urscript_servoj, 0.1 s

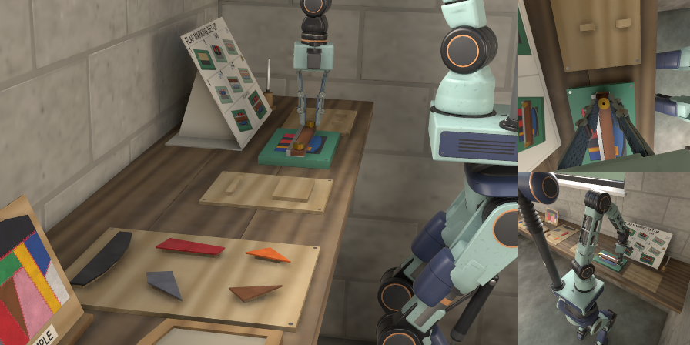R joints 21 15 11 128 -4 37 76, 391 -68 62, 1 0 -100, -99 -13 -1, 23. Torso joints 334. Base. Camera 213 1910 525, 15 -94 -30, -99 -16 2
servoj([0.3604, 0.2619, 0.1888, 2.2256, -0.0755, 0.6536, 1.3208])
rq_move(212)
set_torso([0.334])
set_base([0.000, 0.000, 0.0000])

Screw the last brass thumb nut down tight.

servoj([0.2646, 0.2583, 0.0852, 2.2260, -0.0360, 0.6516, 1.7651])
rq_move(254)
